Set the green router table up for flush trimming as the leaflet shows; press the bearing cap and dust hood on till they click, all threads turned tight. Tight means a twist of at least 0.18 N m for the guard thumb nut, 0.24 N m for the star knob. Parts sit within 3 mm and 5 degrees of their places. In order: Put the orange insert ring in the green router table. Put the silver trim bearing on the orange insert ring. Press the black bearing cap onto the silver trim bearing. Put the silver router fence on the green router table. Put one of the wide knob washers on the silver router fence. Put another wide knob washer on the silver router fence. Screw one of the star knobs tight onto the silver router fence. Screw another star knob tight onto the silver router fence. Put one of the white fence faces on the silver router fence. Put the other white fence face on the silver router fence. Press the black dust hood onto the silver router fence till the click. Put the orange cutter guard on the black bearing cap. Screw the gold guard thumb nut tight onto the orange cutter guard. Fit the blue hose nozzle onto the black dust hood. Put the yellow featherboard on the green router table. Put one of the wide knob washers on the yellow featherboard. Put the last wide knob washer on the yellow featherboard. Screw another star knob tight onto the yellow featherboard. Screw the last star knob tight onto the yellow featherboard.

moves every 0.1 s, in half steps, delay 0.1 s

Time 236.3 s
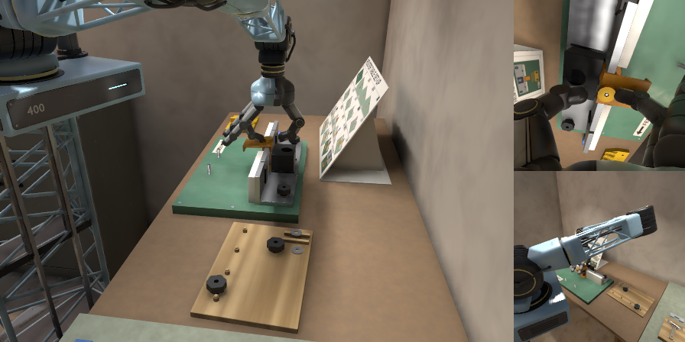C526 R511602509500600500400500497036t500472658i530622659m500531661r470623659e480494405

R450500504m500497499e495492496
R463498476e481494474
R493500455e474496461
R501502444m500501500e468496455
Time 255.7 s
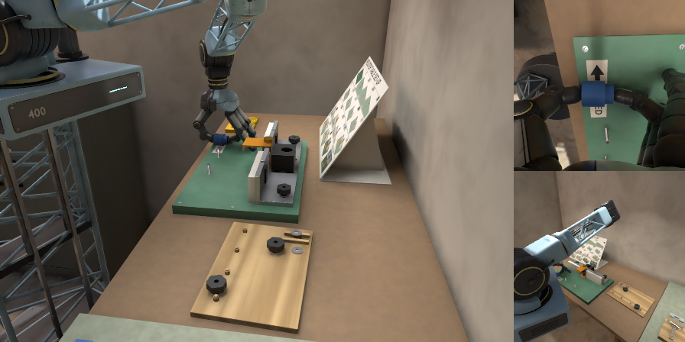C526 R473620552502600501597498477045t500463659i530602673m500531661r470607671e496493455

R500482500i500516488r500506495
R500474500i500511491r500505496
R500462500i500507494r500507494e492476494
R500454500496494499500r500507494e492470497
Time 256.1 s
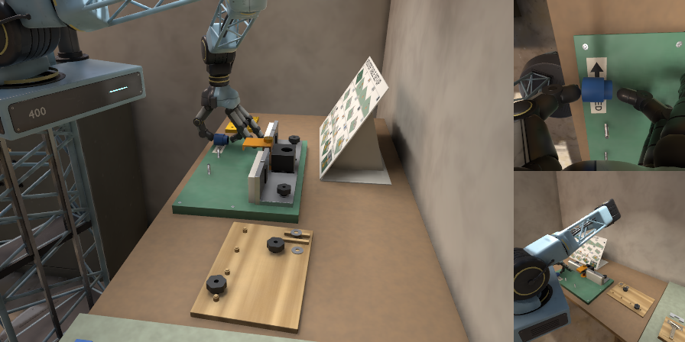C526 R473617552500600500597500476052t500461661i530621660m500536663r470613667e495491454

R499460502483474503500r500505496e497474535
R498474506470452503500r500505495e502482576
R499488509463440500500r500505496e503486606
R496494505459436495500r500505496e499486618
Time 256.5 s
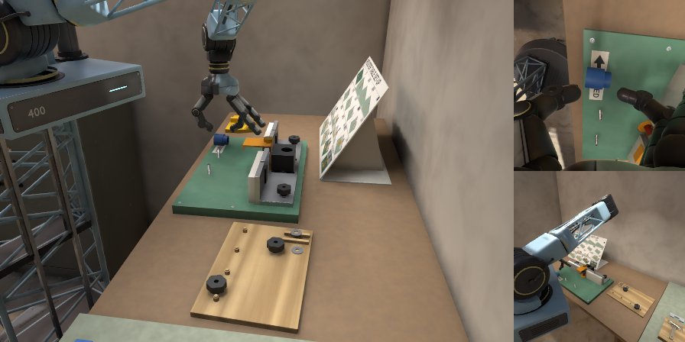C526 R473609552500599490600499494052t500461661i530624657m500536663r470618663e495485460

R495496504460434491500r500508493
R494500505461434486500r500505496e487484624
R494502505464434482500r500503497e481484619
R493502503468436477500r500501499e474482615
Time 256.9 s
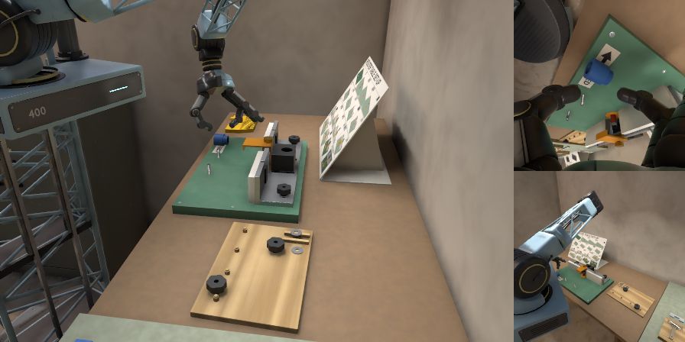C526 R472609552517593467591498540052t500461661i530624657m500536663r470624658e493482483

R493502500468436472500
R490504500472434470500e469494608
R490508500476434468500e469502601
R492510497482438467500e468506593
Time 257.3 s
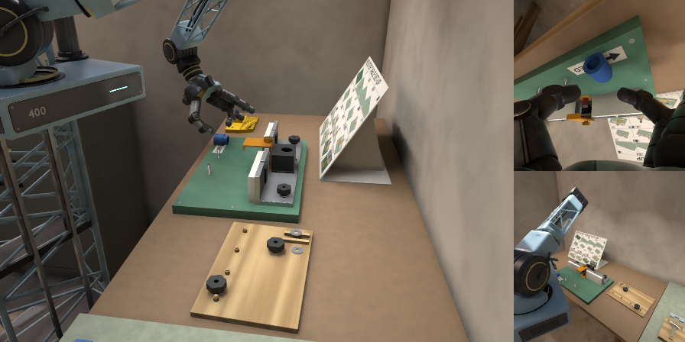C526 R472609553550579463563497578052t500461661i530624657m500536663r470625657e487479505

R494512498487450471500e474512577
R494514498491464479500
R497512498497480488500
R498506499499490494500
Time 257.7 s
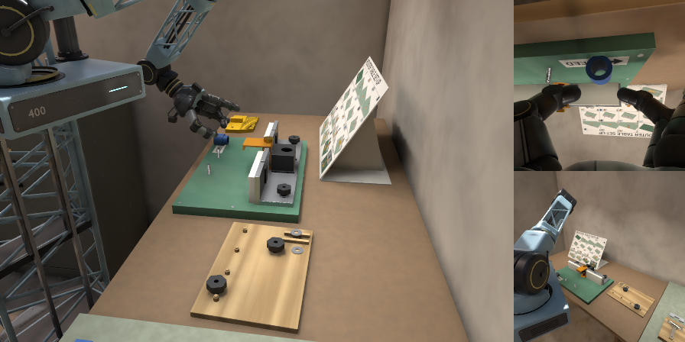C526 R471611553575563479530496595052t500461661i530624657m500536663r470625657e481481521

hold
hold
R503510500503494500500
R504522501506490499500
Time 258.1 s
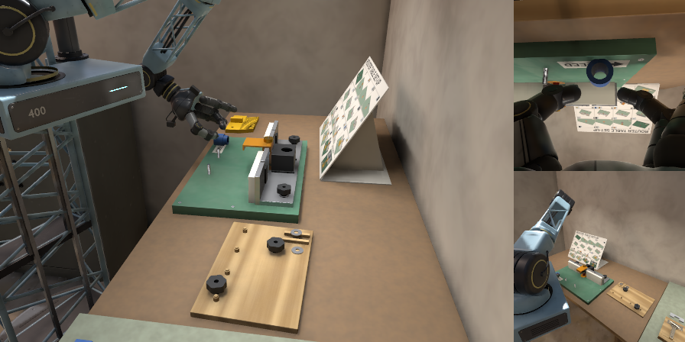C526 R471612553577561482525496597052t500461661i530624657m500536663r470625657e481482523

R503528500504492498500
R500530500503494500500
R500524500
R501516498
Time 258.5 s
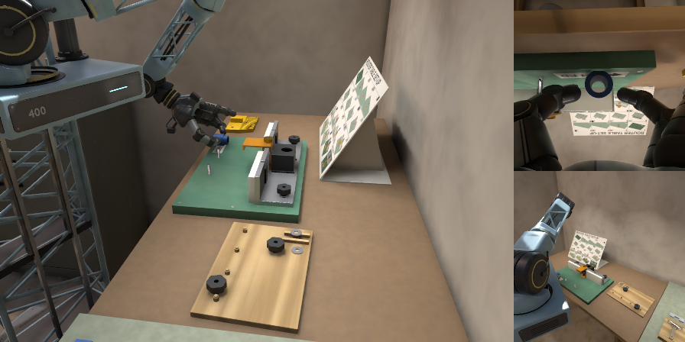C526 R472617553578561488520493598052t500461661i530624657m500536663r470625657e482486524

R500508500
hold
hold
Rt500502497m500498497
Rt500505497m500495497
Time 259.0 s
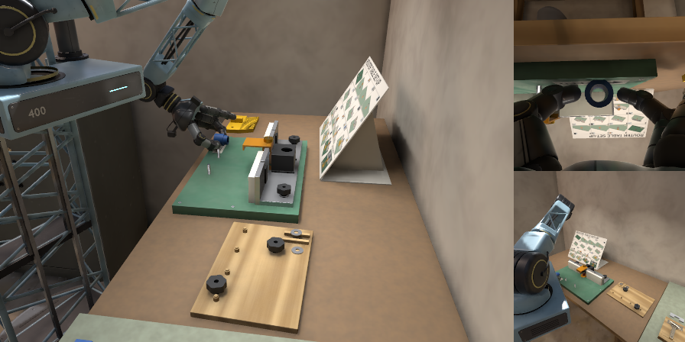C526 R472620553578561489519493598052t500461661i530624657m500536663r470625657e482488524

hold
Rm500496499
Rm500496500
Rt500501500m500495499
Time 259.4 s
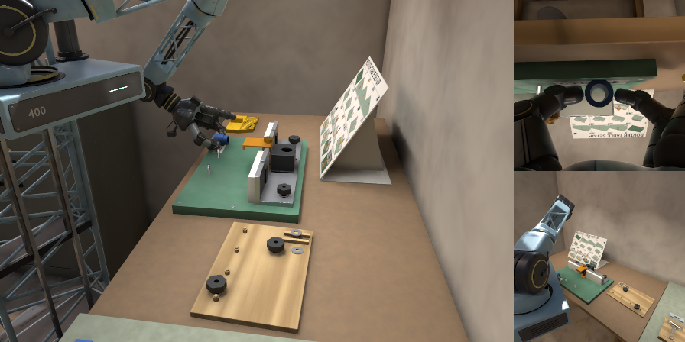C526 R472620553578561489519493598043t500466657i530624657m500531660r470625657e482488524

Rt500502501m500495500
Rt500505501m500495500
Rt500506500m500495500
Rm500495500
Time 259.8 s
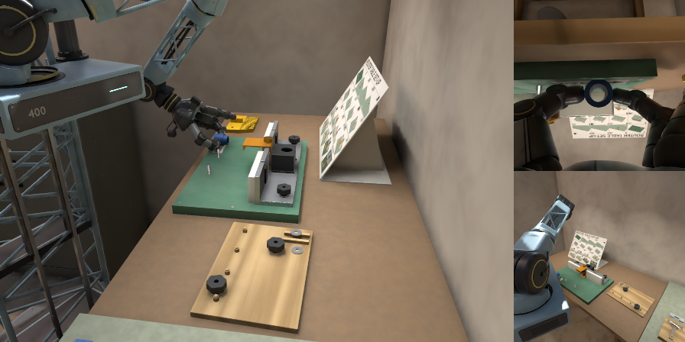C526 R472620553578561489519493598034t500468658i530624657m500526660r470625657e482488524

Rt500501499m500497499
Rt500503498i500496504m500492496r500496503
Rt500507496i500493506m500486493r500493506
Rt500509496i500493506m500485493r500493506
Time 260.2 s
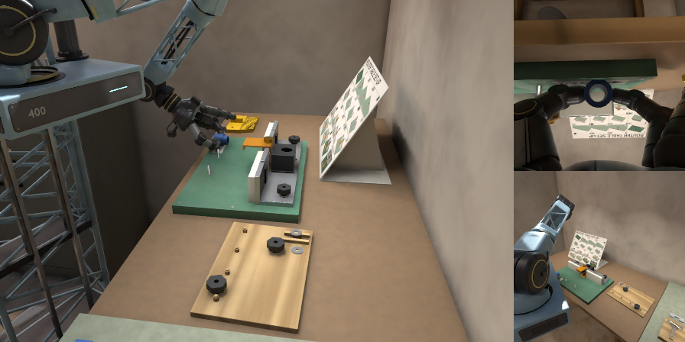C526 R472620553578561489519493598031t500470658i530623658m500524660r470622659e482488524

Rt500510496i500492506m500485493r500492506
Ri500492506r500492506
Ri500492506r500492506
Ri500492505r500492505
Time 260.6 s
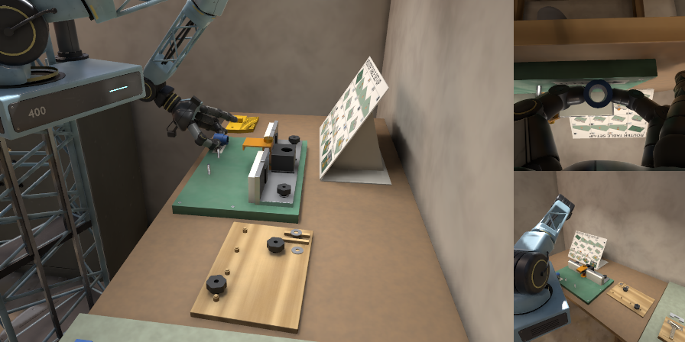C526 R472620553578561489519493598029t500471657i530613666m500523659r470613666e482488524

Ri500492505r500492505
R500496500i500492505r500492505
R500490500i500492505r500492505
R498482499
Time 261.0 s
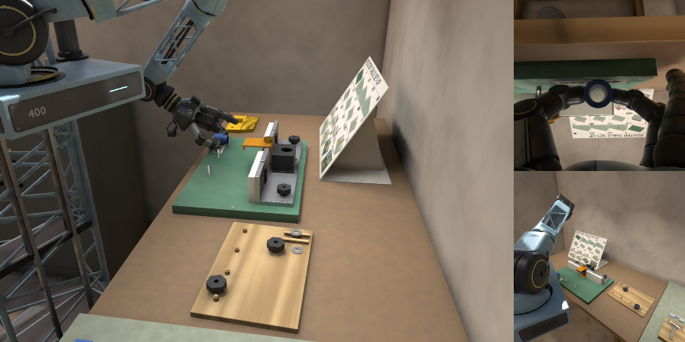C526 R472619553578561489519493598029t500471657i530604672m500523659r470604672e482488524

R498476499
R500466500
R504454498e497456473
R517436493500502510500e497424432
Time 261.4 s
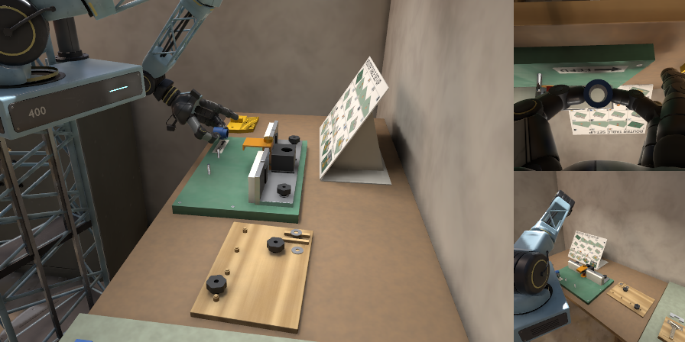C526 R472613553578561489519493598029t500471657i530600675m500523659r470599675e481483523

R534426490503502520500e497398392
R546436484506502526500e491394373
R548458481506502529500e482404381
R550468482508502530500e478418383
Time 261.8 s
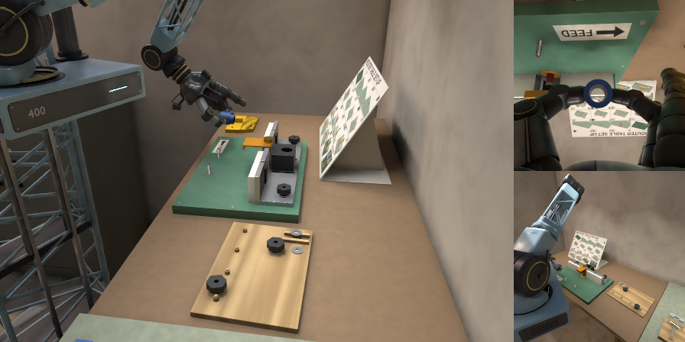C526 R479600551568572489522494597029t500471657i530599675m500523659r470599675e480465504

R552472479508500533500e471424383
R558478470509502539500e461422390
R563482467510502544500e448422408
R563484467513502544500e457442415
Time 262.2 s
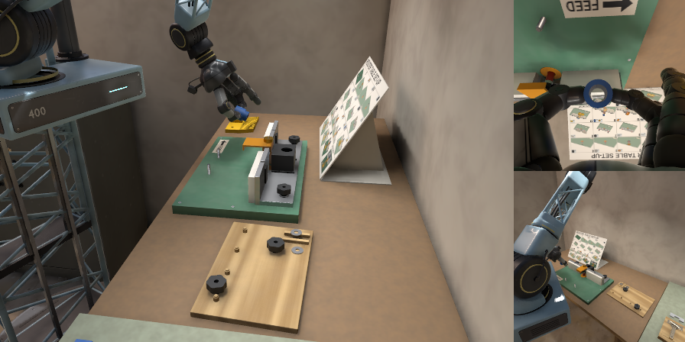C526 R490596546548587492524496597029t500471657i530599675m500523659r470599675e475448481

R558488463512502541500
R555492461512502541500
R555496461512504541500
R554498455512504541500
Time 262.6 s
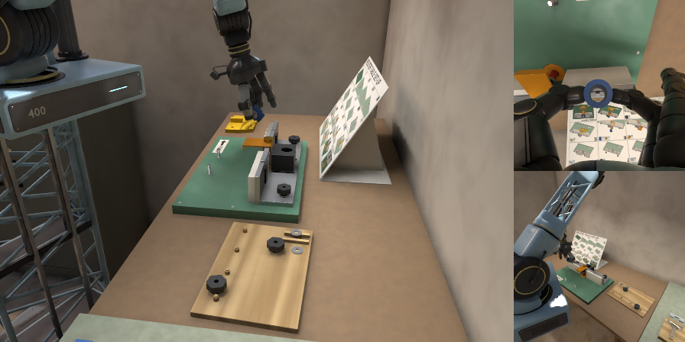C526 R501594538520598498527496596029t500471657i530599675m500523659r470599675e471442463

R553502447513502544500
R553504440513502547500e532584397
R553506430514504552500e528578424
R552506424515504555500e527576445
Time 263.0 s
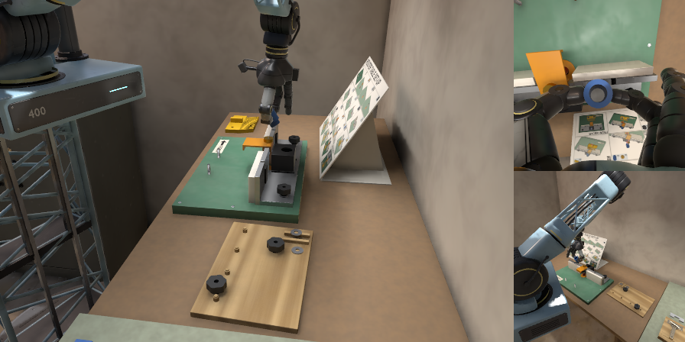C526 R512594527488599506529498596029t500471657i530599675m500523659r470599675e477457440

R549510415517504559500e532580462
R545514409517502559500e536580484
R534522426515502548500e534566505
R519530452509502531500e527556507
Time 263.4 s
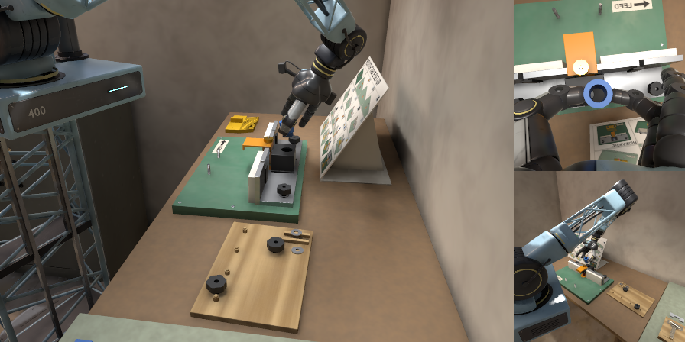C526 R521595510450585517532499595029t500471657i530599675m500523659r470599675e483472431

R506524475503500517500
R500512490
hold
hold
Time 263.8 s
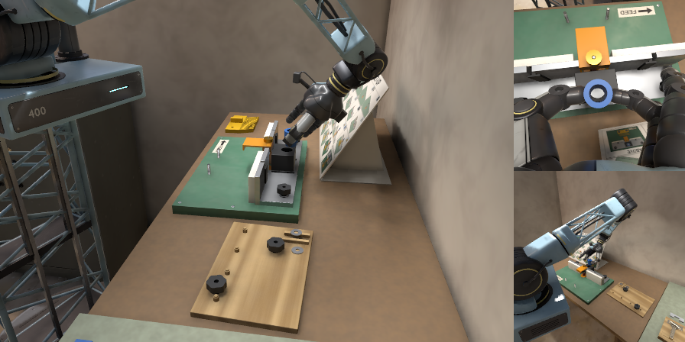C526 R523599505441579520532500595029t500471657i530599675m500523659r470599675e487480432

hold
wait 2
R497500500504500498500
R496502499510500497500
R492502497514500495500
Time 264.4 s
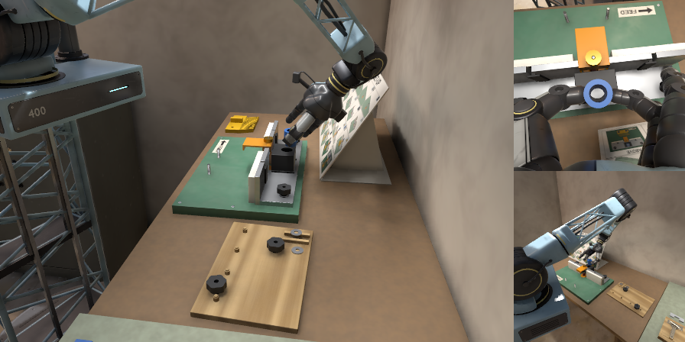C526 R522599506442579520532499595029t500471657i530599675m500523659r470599675e487480432

R491504499514502495500
R491506499514502495500
R493510500514500495500
R494510498512500497500
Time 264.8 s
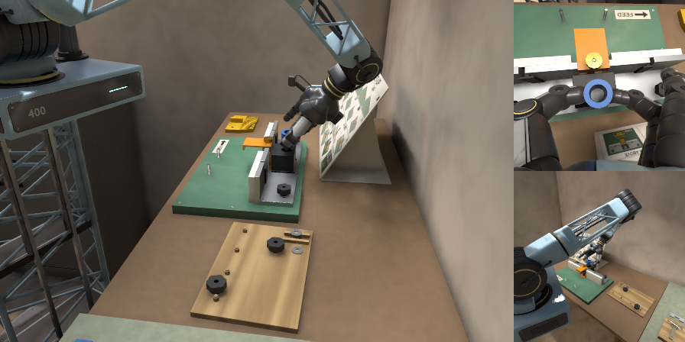C526 R521600506445578528532489594029t500471657i530599675m500523659r470599675e485481425

R496510499508500499500
R498508499
R498506499
R498502496498502499500
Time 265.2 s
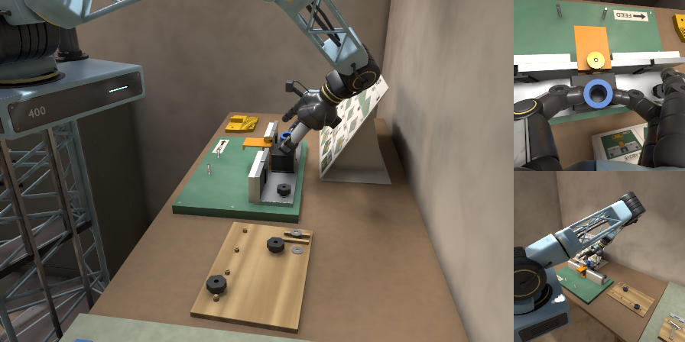C526 R520602506446577533532483593029t500471657i530599675m500523659r470599675e484483421

R498502496490502503500
R502502501481500506500
R503508507477498508500
R501508506480498508500
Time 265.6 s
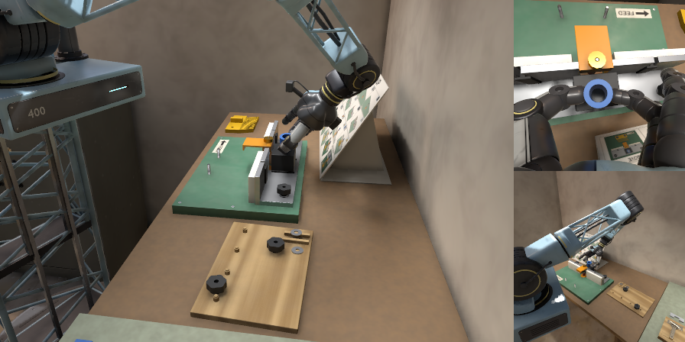C526 R520603505444578528533490594029t500471657i530599675m500523659r470599675e485482425

R500508503486500505500
R500508503
R499508502
R500508500
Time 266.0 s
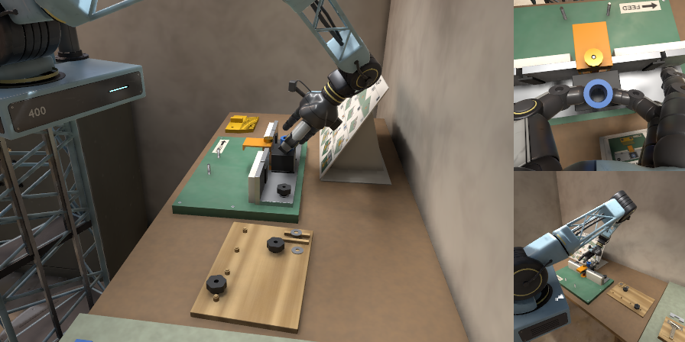C526 R520605506441579520533501594029t500471657i530599675m500523659r470599675e488482433

hold
hold
R500500500
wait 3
Rm500486495r500500499
Rt500504499m500494498r500500499
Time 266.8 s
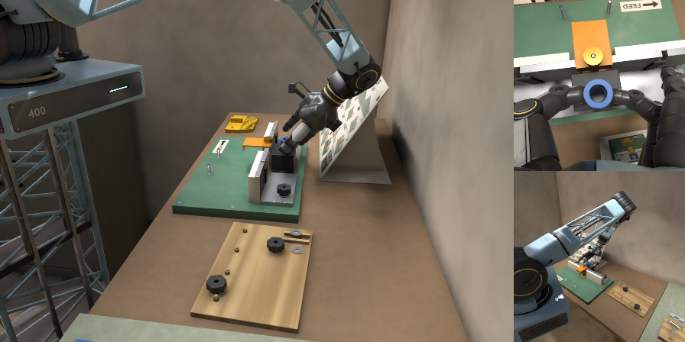C526 R520606506442579520533500595029t500471657i530599675m500523659r470599675e488483433

Rt500499500m500499500r500501500
Rm500500499r500501500
Rt500499500m500500499
Rt500499500m500501500
Rt500498500m500501500
Rt500494500i500505497m500507500r500505498
Rt500492501i500514491m500510500r500514491
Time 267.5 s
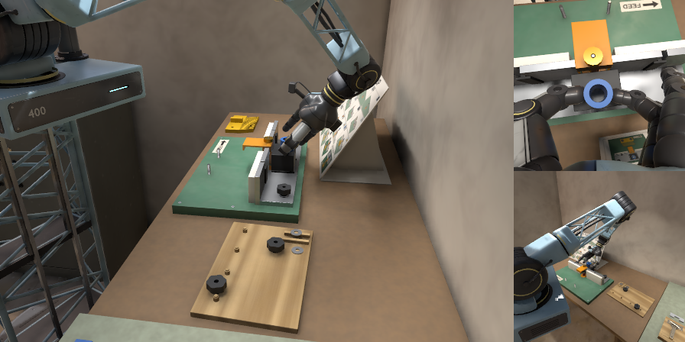C526 R520606506442579520533500595034t500468657i530599675m500526659r470599675e488483433

Rt500494501i500519487r500514491
Rt500498500i500518487m500504500
R500498500t500501500i500513490m500501501r500516487
R500494500
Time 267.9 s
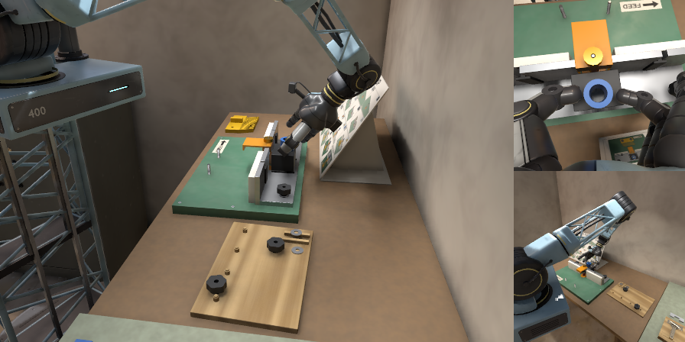C526 R520606506442579520533500595049t500462658i530619662m500535659r470611668e488483433

R498480503i500504497
R496462509500500497500i500502498m500499500
R487452535497498493500r500506494
R477452570495496489500r500503497
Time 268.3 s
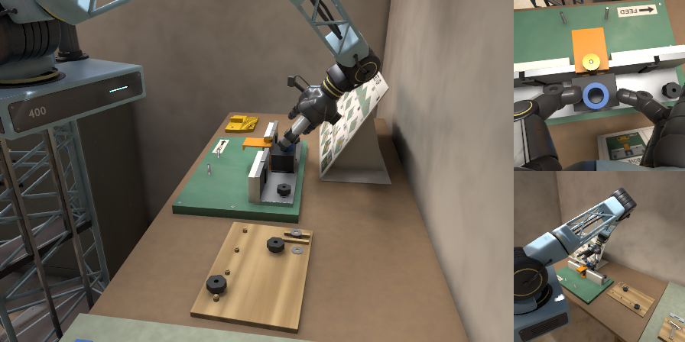C526 R520600508443580520533500595048t500464658i530624658m500534660r470619662e487480433

R470462597494494484500
R466474606496494482500r500506495
R465486608496494482500
R466492609496496482500
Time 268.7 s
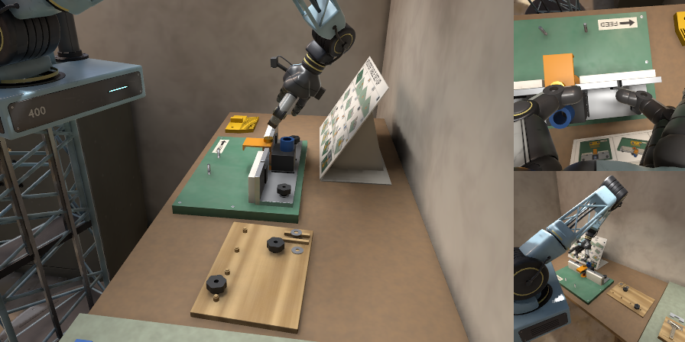C526 R513594527451586514529500596047t500464658i530624657m500534660r470619662e485468444

R465496610494496481500e496468581
R463496609494494481500
R463498609497494480500
R465498610497496480500
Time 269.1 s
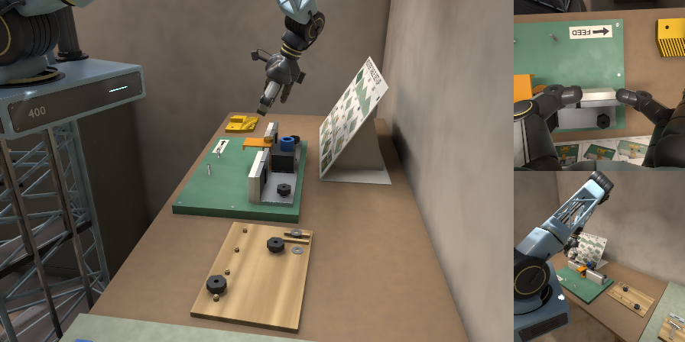C526 R506593551463592509525501597047t500464658i530624657m500534660r470624657e484461462

R463498609497496480500
R463496609497494480500
R463498609497494480500
R465500610497494480500
